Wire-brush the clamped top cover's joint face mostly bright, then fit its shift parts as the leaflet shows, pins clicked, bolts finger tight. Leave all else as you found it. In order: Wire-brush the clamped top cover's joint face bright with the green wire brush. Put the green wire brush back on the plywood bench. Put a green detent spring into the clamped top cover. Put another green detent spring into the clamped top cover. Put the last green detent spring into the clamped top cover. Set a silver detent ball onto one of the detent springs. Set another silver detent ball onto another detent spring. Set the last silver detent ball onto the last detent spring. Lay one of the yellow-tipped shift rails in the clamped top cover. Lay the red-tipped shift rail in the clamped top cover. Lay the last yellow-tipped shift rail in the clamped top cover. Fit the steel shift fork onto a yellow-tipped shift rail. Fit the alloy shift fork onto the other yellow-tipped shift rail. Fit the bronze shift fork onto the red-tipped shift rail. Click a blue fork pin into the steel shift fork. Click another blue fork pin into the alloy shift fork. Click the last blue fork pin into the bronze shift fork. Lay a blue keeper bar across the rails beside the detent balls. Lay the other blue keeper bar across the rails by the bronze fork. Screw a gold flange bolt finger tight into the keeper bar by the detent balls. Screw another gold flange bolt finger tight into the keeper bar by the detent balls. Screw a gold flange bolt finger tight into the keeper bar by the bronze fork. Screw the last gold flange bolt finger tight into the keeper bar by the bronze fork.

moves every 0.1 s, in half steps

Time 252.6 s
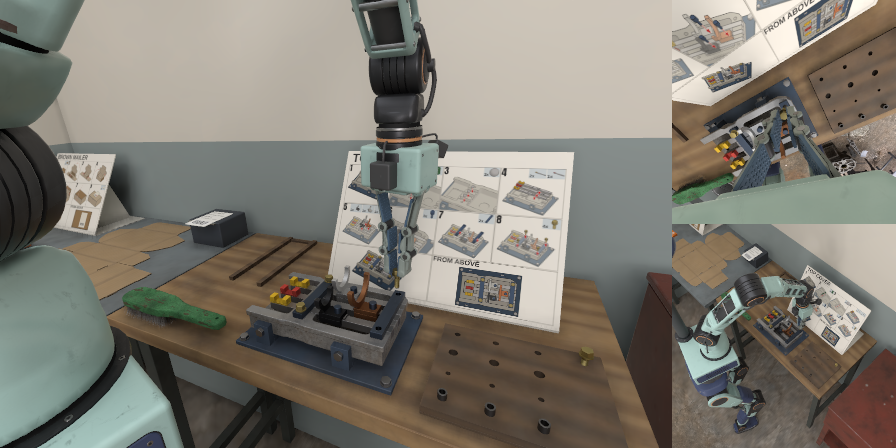C520 R523562374500600501576501435012e491438313

R504508498
R504512498
R502512499
R500510500
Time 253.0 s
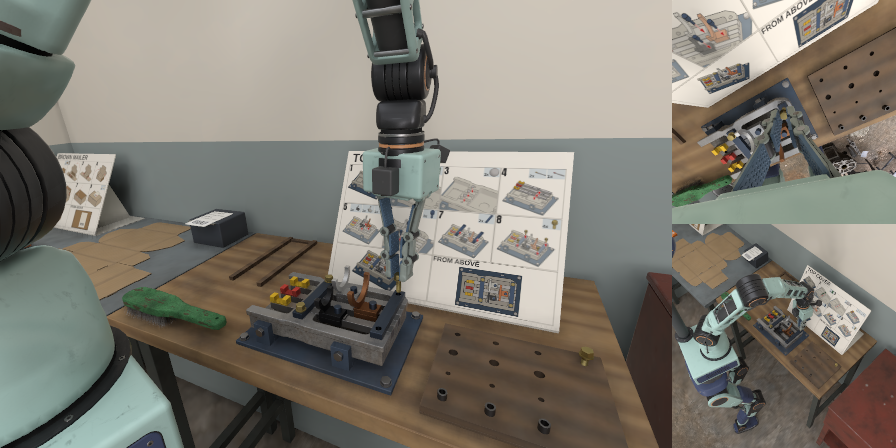C520 R524564374500600501576501435012e492439313

R500510500497500499500
R500512500
R500512500
R500510500
